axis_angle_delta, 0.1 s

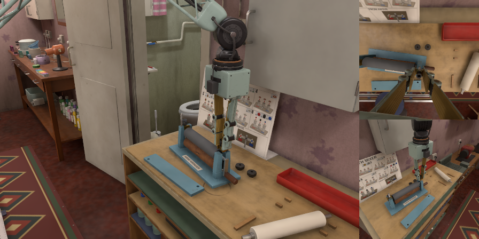R 782 -522 163, 1 0 -100, -16 -99 0, 28. Base. Camera 151 -1112 591, 56 73 -38, 79 -61 0

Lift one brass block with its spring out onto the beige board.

position: 0.0 0.1 4.3; rotation: 0.39 0.71 0.59 0.1; gripper: 0.0
